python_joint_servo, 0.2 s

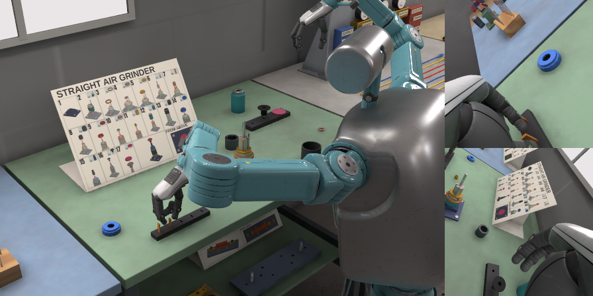R joints 144 68 -78 94 116 -95 -7, 491 -329 292, 0 0 -100, 70 71 0, 57, tips 15 11 124, 24 82 125, 6 83 125. L joints 142 62 -124 122 73 -103 130, 503 383 41, 0 0 -100, -25 -97 1, 7, tips 15 -31 124, 15 -62 125, 6 -43 74. Torso joints 116. Base. Camera -268 1244 861, 51 -72 -48, -82 -57 -1
right.servo_j([2.505, 1.185, -1.367, 1.644, 2.032, -1.653, -0.131])
right.gripper.move(0.057)
right.move_thumb(0.015, 0.011, 0.124)
right.move_index(0.024, 0.082, 0.125)
right.move_middle(0.006, 0.083, 0.125)
left.servo_j([2.481, 1.078, -2.164, 2.136, 1.270, -1.794, 2.268])
left.gripper.move(0.007)
left.move_thumb(0.015, -0.031, 0.124)
left.move_index(0.015, -0.062, 0.125)
left.move_middle(0.006, -0.043, 0.074)
torso.move(0.116)
base.move(0.000, 0.000, 0.000)

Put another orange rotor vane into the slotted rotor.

right.move_index(0.024, 0.083, 0.125)
left.servo_j([2.479, 1.079, -2.164, 2.138, 1.268, -1.792, 2.270])
left.gripper.move(0.005)
left.move_thumb(0.015, -0.033, 0.124)
left.move_index(0.016, -0.060, 0.125)
